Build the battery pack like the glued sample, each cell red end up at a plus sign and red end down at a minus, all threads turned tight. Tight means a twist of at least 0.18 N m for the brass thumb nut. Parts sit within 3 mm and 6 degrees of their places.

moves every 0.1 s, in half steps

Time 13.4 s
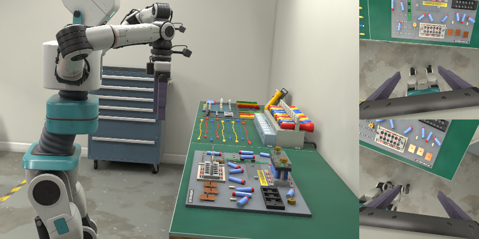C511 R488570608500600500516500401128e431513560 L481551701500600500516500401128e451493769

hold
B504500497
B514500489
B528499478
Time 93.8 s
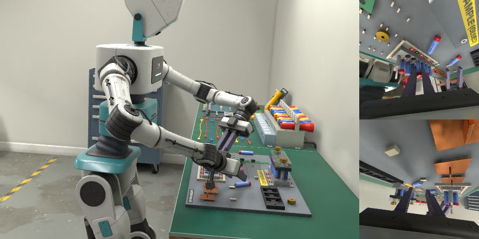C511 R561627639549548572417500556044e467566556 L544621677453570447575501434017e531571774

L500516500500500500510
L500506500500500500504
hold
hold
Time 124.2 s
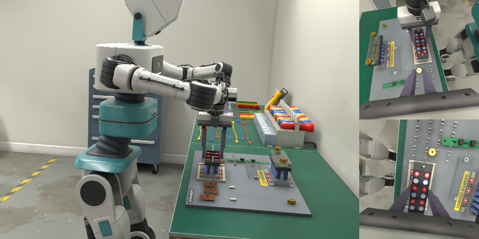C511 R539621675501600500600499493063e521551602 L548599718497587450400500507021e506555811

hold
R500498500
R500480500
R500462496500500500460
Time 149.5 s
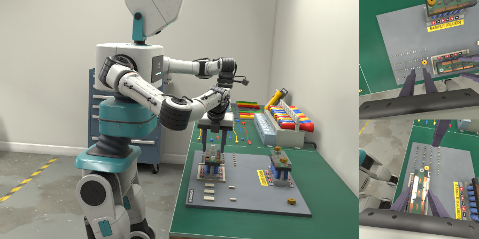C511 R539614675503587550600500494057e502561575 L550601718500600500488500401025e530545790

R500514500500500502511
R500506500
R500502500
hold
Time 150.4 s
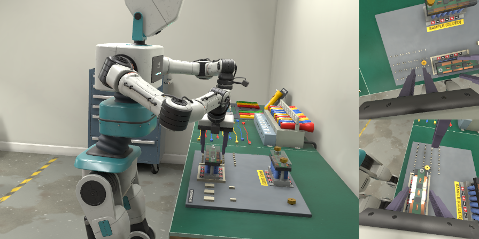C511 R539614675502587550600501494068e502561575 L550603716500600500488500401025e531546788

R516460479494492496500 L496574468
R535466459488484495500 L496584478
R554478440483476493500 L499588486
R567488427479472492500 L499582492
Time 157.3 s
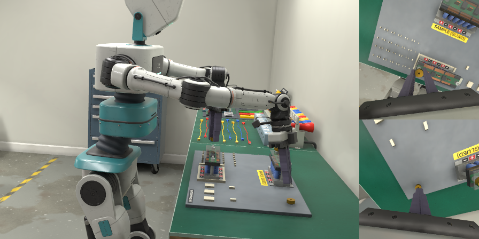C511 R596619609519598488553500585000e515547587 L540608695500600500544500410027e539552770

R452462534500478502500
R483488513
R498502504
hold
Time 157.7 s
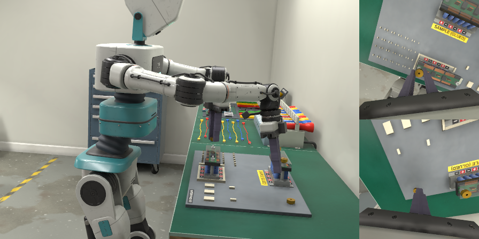C511 R590614613519598490545500589000e512545582 L540608695500600500544500410027e539552770

hold
R519494487500504500539
R538494471500508500500
R547520462500516500500
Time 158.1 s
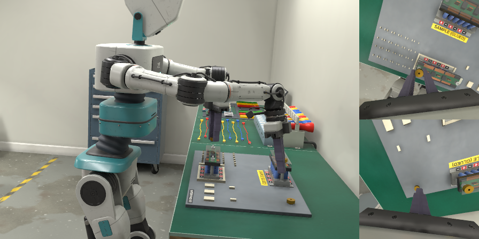C511 R594613610518598490547500588000e514544585 L540608695500600500544500410027e539552770

R547552464500520500500
R532568475500516500500
R515562487500510498500
R506538494500506498500
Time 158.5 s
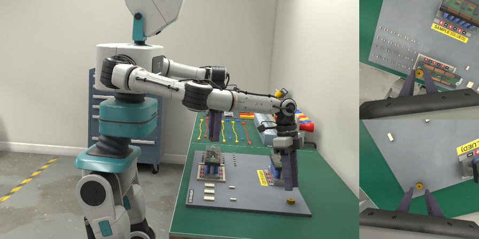C511 R601625605516598488558500582039e518550593 L540608695500600500544500410027e539552770

hold
hold
hold
R500526500
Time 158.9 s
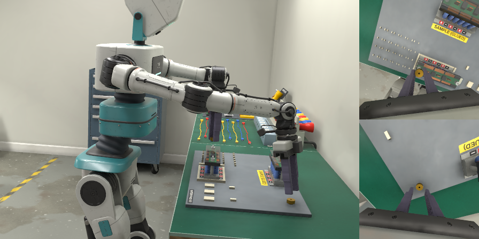C511 R601627605517598488559500581039e518551594 L540608695500600500544500410027e539552770

R498548502
R496542502
R500522500
R500510500
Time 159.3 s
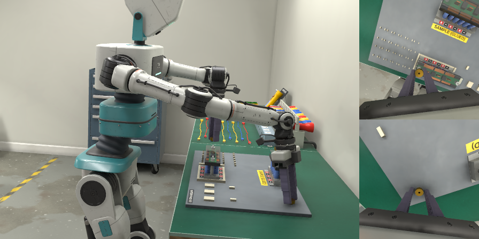C511 R601635605517598488558500581039e518555596 L540608695500600500544500410027e539552770

R500504500
hold
R500500500500500500461
hold
hold
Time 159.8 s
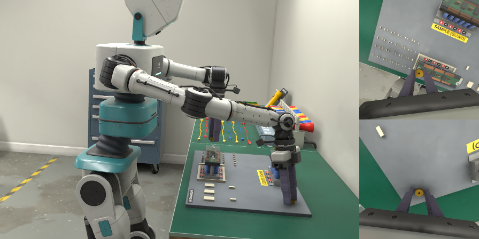C511 R601636605517598488558500581039e518556596 L540608695500600500544500410027e539552770

hold
hold
hold
R500490500
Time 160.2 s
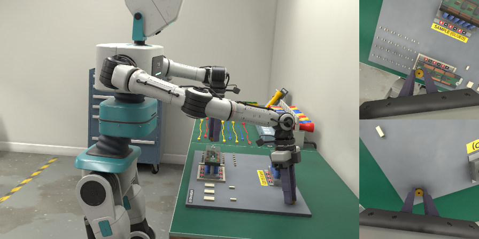C511 R601636605517598488558500581025e518556596 L540608695500600500544500410027e539552770

R500476500
R494452504500498500500
R481426513500494500500e489458463
R464416525500486500500
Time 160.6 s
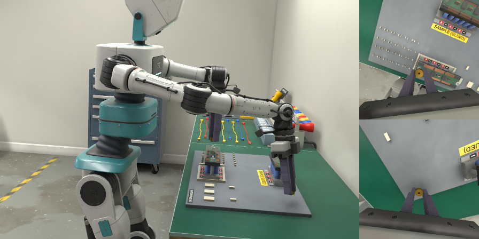C511 R599625606518598488557500582025e516550591 L540608695500600500544500410027e539552770

R447426540500476502500
R436442551500470502500
R426454556500468502500
R422462560500468502500
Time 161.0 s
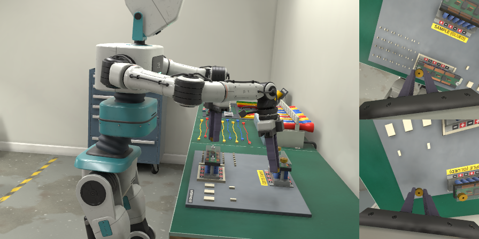C511 R588613615520598491541500591025e510544580 L540609695500600500544500410027e539552770

R421470562500468502500e478484472
R419476562500468502500e480486475
R419482562502468502500e487492485
R419486564500468504500e493494492
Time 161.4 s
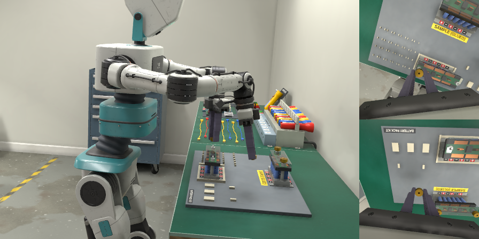C511 R570606629522597496518500598025e506541574 L540609695500600500544500410027e539552770

R417488565500466504500e496494494
R417492565500466502500
R417498565502468502500
R421508562502474502500
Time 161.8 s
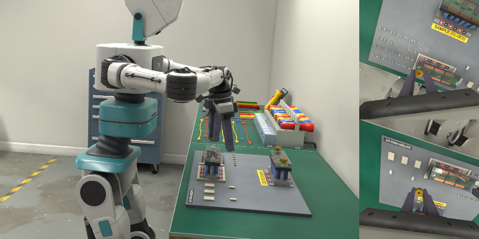C511 R552604643522598501492501600025e505541574 L540609695500600500544500410027e539552770

R424526558500482502500
R445528542500490502500
R475514518
hold
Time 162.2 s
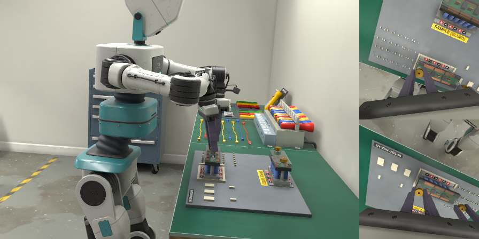C511 R538608653521598504480500598025e508544577 L540608695500600500544500410027e539552770

hold
hold
R500512500
R500522500
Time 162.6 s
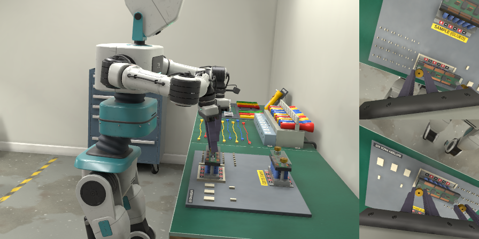C511 R538608653520598504480500598025e508544577 L540608695500600500544500410027e539552770

R500520500500500498500
R500514500500500498510
R500508500
hold
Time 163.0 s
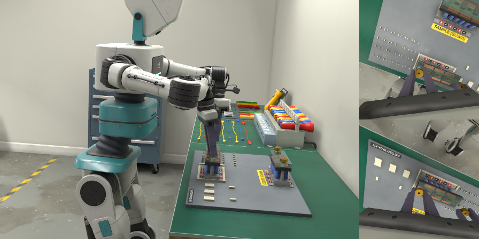C511 R537612653521598504480500598025e508546577 L540608695500600500544500410027e539552770

hold
hold
hold
R500496500
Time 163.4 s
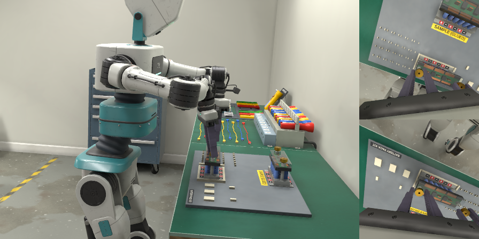C511 R538613653521598504481500598035e508546577 L540609695500600500544500410027e539552770

R500480500
R500466500498498502500
R500474500497494512500
R502492502494490523500
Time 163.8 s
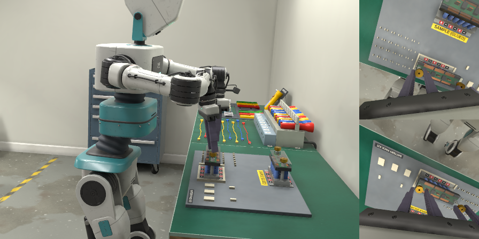C511 R538608653517599503478501598035e509543578 L540608695500600500544500410027e539552770

R502502502494488527500
R498506500496490524500
R498506500497494514500
hold
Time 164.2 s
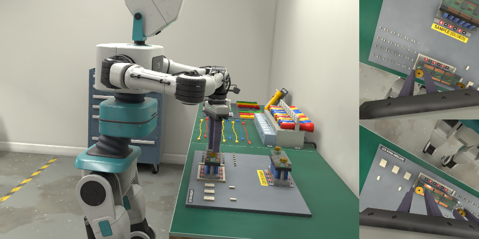C511 R538608653500600500471500596035e512543583 L540608695500600500544500410027e539552770

R500500500
hold
R500500500500494500500 L500500500500492500500
R500500500500458500500e500490498 L500500500500454500500
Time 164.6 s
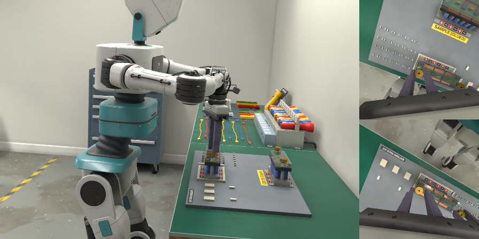C511 R538608653500600500469500595035e512543583 L540608695500600500546500411027e539552770

R498500498500420500500 L500500502500414500500
R498500498500406500500 L500500500500398500500
R500502498500410500500 L500502500500402500500
R500510498500444500500 L498512500500440500500
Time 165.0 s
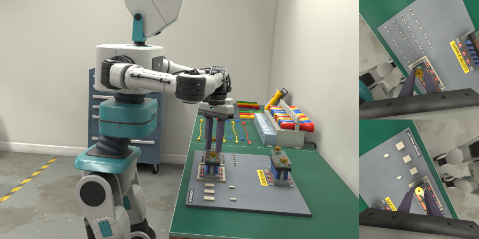C511 R537608653500600500423500564035e512542582 L540609695500600500589500455027e539554769

R500518500500480500500 L500522500
R500520500 L500522500500498500500
R500518500 L500514500
R500510500 L500506500
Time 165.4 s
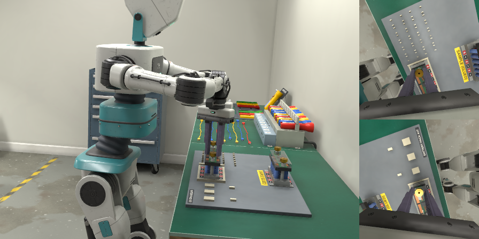C511 R537613653500600500413500550035e512544582 L540613695500600500596500471027e538557770

Le500492504
R500500500
R500500500500500500483
hold
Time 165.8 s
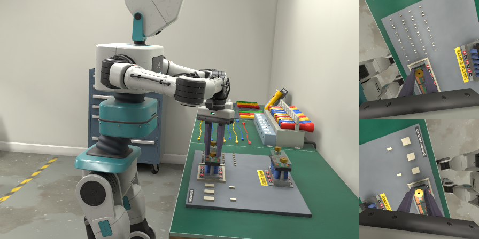C511 R537613653500600500413500550035e512544582 L540613695500600500596500471027e538556770

R500500500
hold
hold
hold
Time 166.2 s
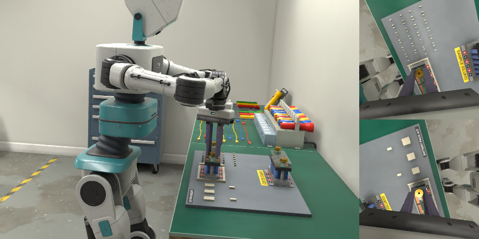C511 R537613653500600500413500550026e512544582 L540613695500600500596500471027e538556770

R500500500500508500492 L500502500500506500500
R500500500500544500500 L500502500500544500500
R500500500500584500500 L500502500500584500500
R500500500500600500500e500500500 L500502500500600500500
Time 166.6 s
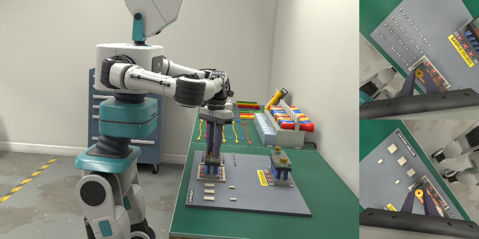C511 R537613653500600500435500576025e512545582 L540613695500600500581500441027e538555770

R500500500500602500500 L502502500500604500500
R500500500500604500500 L502502500500604500500
R500500500500604500500 L502502500500602500500
R500500500500604500500 L502502500500604500500e502486502
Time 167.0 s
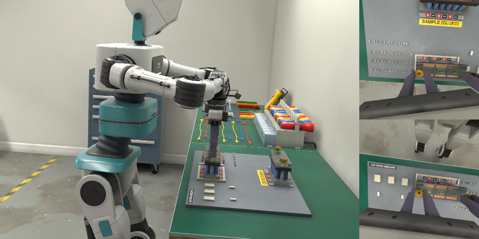C511 R537613653500600500518500598025e512546583 L540613695500600500505500400027e538553770

R500500500500604500500 L502502500500604500500
R500500500500604500500e500502500 L502502500500602500500
R500500500500604500500 L502502500500602500500
R500500498500604500500 L500502500500604500500
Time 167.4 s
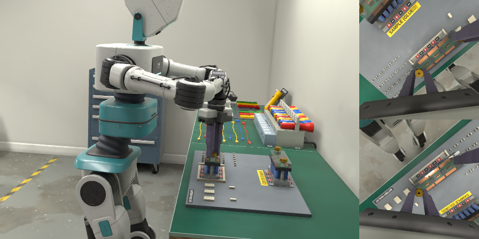C511 R537613654500600500583500556025e512547583 L540613695500600500432500427027e539551770

R500500498500604500500 L500502500500604500500
R500500498500604500500 L500502500500604500500e502486498
R500500498500604500500 L500502500500604498500
R500500498500604500500e500502502 L500502500500604498500
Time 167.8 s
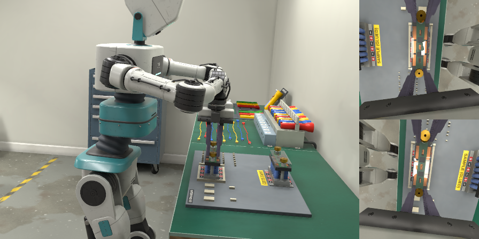C511 R538613654500600500598500479025e512549583 L540613695500600499400500498027e539549770

R500500498500602500500 L500500500500604500500
R500500498500602500500 L500500500500602500500
R498500498500604500500 L500502500500602498500
R498500498500604500500 L500500500500604498500
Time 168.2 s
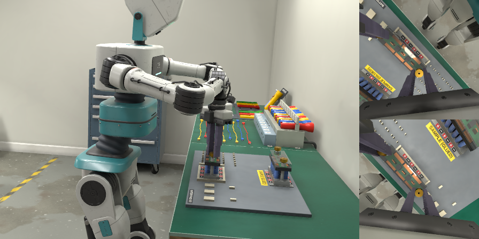C511 R538613654500600500562500421025e512551583 L540613695500600500422500562027e539548770

R498500498500604500500e498506498 L500500500500604498500
R498500498500604500500 L500500500500604500500
R498500498500604500500 L500500500500604500500
R498500498500604500500 L500500500500604498500e502486498
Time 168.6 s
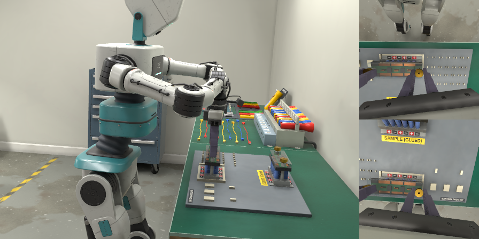C511 R538613653500600500477500403025e511553583 L540613695500600500501500600027e539547770

R498500500500602500500e500502500 L500500500500604498500
R498500500500602500500 L500500500500604500500
R498500500500604500500 L500500500500604500500
R498500500500604500500 L500500500500602500500
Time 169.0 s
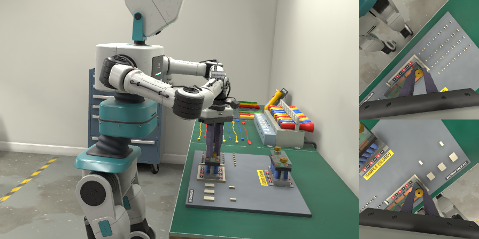C511 R538613653500600500420500440025e511554583 L540613695500600500565500576027e540544771

R498500500502596500500 L500500500500596500500
R498500500502560500500 L500500500500560500500
R500500500500520500500 L500500500500520500500
hold
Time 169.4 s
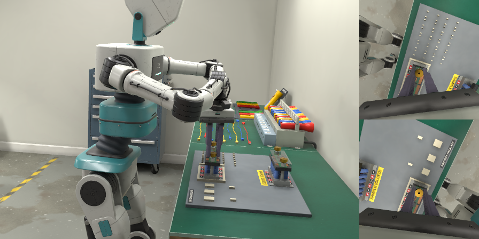C511 R538613653500600500402500483025e511556584 L540613695500600500592500539027e539544771

hold
R500500500500500500511 L500500500500500500510
hold
hold
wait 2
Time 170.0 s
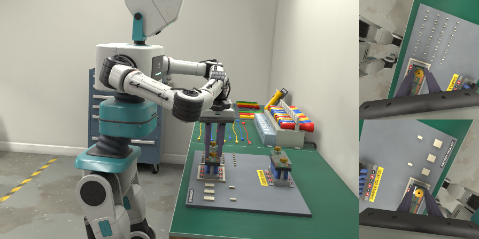C511 R538613653500600500402500483036e511556584 L540613695500600500592500539037e539544771

hold
R500500500500476500500 L500500500500476500500
R500500500500434500500 L500500498500434500500
R500500500500406500500e502486498 L500500498500406500500
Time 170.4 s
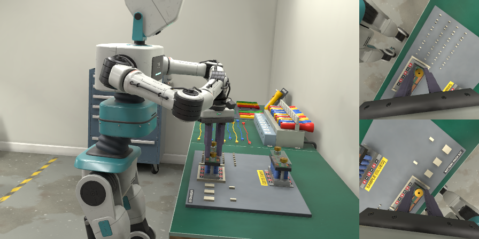C511 R537613653500600500413500451036e511556584 L540613695500600500574500567037e539545771

R500500500500398500500 L500500498500398500500
R500500502500398500500 L500500500500396500500e500502500
R500500502500398500500 L500500500500396500500
R502500500500396500500 L500500500500396500500
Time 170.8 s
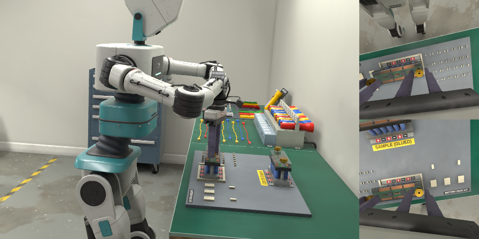C511 R538613653500600500473500404036e511553583 L540613695500600500504500600037e539546770

R500500500500396500500e502486500 L500500498500396500500
R500500500500398500500 L502500500500398500500
R500500500500398500500 L502500500500398500500
R500500500498396500500 L500500500500396500500e500502500
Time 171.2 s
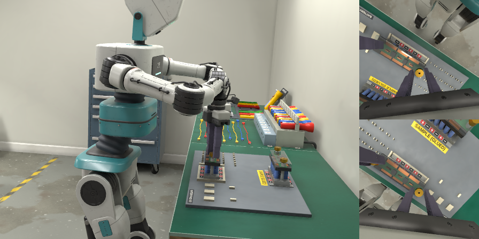C511 R538613653500600500550500413036e511551583 L540613695500600500431500573037e539548770

R500500500498396500500 L500500500500396500500
R498500502500398500500 L500500500500396500500
R498500502500398500500 L502500500500396500500
R500500500500396500500e500486498 L500500500500398500500e502504498
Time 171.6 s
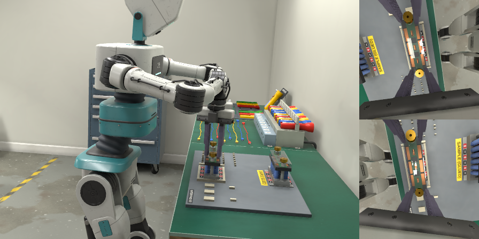C511 R537613654500600500597500475036e512550583 L541613695501600500400501501037e539549770

R500500500500396500500 L500500502500398500500
R500500498500398500500 L500500502500396500500
R500500500500398500500 L500500500500396500500
R500500500500396500500 L500500500498398500500
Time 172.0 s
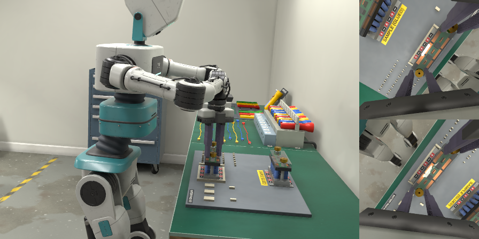C511 R537613653500600500586500552036e512548583 L540613695501600500429501430037e539550770

R500500500500396500500 L500500500498398500500e498504502
R500500498500398500500 L500500502500396502500
R500500498500398500500e500490498 L500500500500396502500
R500500500500396500500 L498500500500396500500
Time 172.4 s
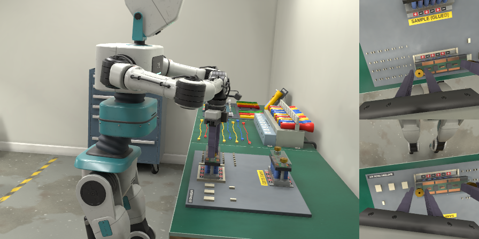C511 R537613653500600500523500597036e512546583 L541613695500600500501500400037e539552770

R500500500500396500500 L498500500500396500500
R500500500500398500500 L500500500500398500500
R500500500500398500500 L500500500500398500500e500502500
R500500500500396500500 L500500500500396500500
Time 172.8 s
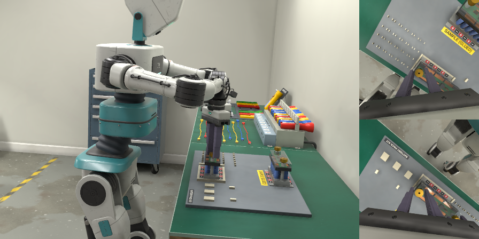C511 R537613653500600500447500585036e512546583 L540613695500600500572500431037e538554770

R500498500500396500500e500488498 L500498500500396500500
R500498500500422500500 L500500500500420500500
R500500498500464500500 L500500500500462500500
hold
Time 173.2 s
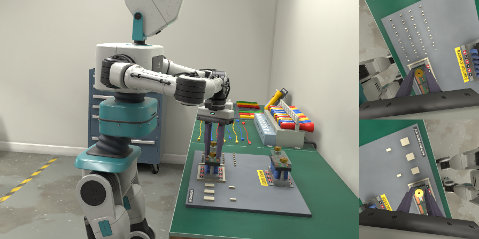C511 R537613653500600500414501552036e512544582 L540613695500600500596500471037e538555770

hold
R500500502500500500482 L500500500500502500482
hold
R500500500
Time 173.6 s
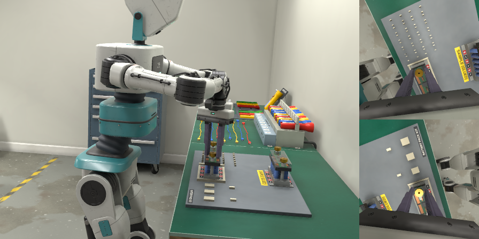C511 R537613653500600500414501552036e512544582 L540613695500600500595500470037e538555770

hold
hold
hold
hold
R500500500500500500491
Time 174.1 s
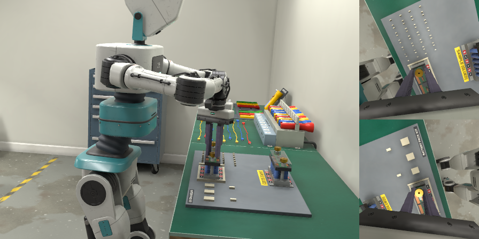C511 R537613653500600500414500552026e512544582 L540613695500600500595500470028e538555770

hold
hold
R500500500500524500500 L500500500500524498500
R500500500500566500500 L500500500500566498492
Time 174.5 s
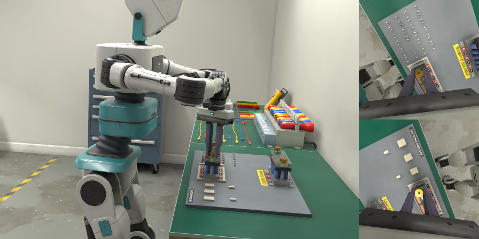C511 R537613653500600500423500564025e512544582 L540613695501600500590499456026e538555770

R500500500500594500500 L500500500500594500500
R500500500500602500500 L500500500500602500500
R500500500500604500500e500502500 L500500500500604500500
R500500500500604500500 L500500500500604500500
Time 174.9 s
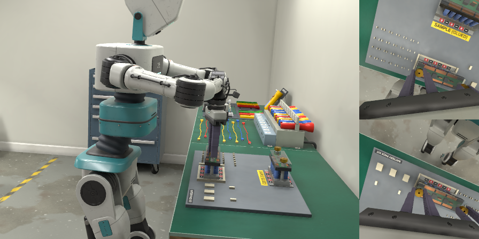C511 R537613653500600500491500600025e512546583 L540613695501600500533499406026e538554770

R500500500500604500500 L500500500500602500500
R500500500500604500500 L500500500502604500500e504486498
R500500500500604500500e500502500 L500500500502604500500
R500500500500604500500 L500500500500604500500
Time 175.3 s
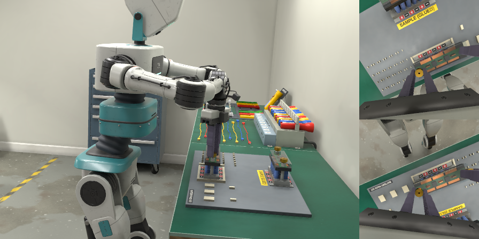C511 R537613654500600500565500576025e512547583 L540613695500600500456500410026e539551770

R500500498500604500500 L500500500500604500500
R500500498500604500500 L502500500500602500500
R500500498500604500500 L502500500500602500500
R500500498500602500500e498502496 L502500500500604498500
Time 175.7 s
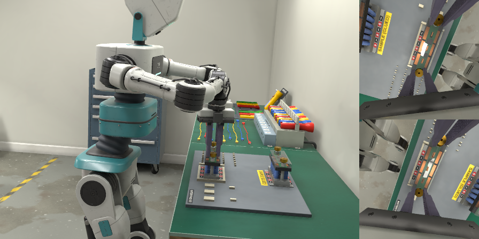C511 R537613654500600500600500507025e512549583 L540613695500600499405500469026e539550770

R500500498500602500500 L502500500500604498500
R500500498500604500500 L502500500500604498500e502486498
R500500498500604500500 L500500498500604498500
R500500498500604500500 L500500498500604498500
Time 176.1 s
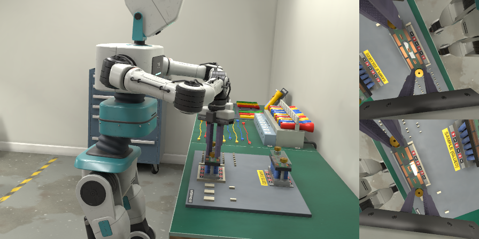C511 R538613654500600500575500434025e512550583 L540613695500600500412500547026e539548770

R500500498500604500500 L500500498500604498500
R500500498500604500500 L500500498500604498500
R500500498500604500500e500502502 L500500498500604498500
R498500498500604500500 L500500498500604500500
